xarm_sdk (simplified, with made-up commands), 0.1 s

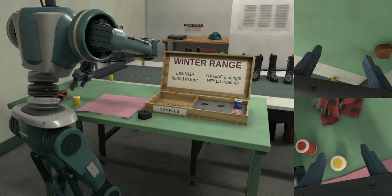R 270 196 104, -5 58 -81, 99 10 1, 63. L 485 338 155, 28 12 -95, -44 90 -1, 76. Base. Camera -602 -938 493, 75 58 -31, 61 -79 0
right.set_servo_cartesian([270.3, 195.8, 103.7, 179.1, -35.8, 96.4])
right.set_gripper_position(490)
left.set_servo_cartesian([484.8, 337.8, 154.5, -179.3, 17.8, -153.7])
left.set_gripper_position(591)
base.move(0.0, 0.0, 0.0)

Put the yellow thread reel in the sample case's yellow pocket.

right.set_servo_cartesian([268.9, 194.9, 101.7, 179.1, -35.8, 96.3])
left.set_servo_cartesian([485.3, 341.0, 153.6, -179.2, 17.5, -153.4])
base.move(0.1, -0.2, 0.0)
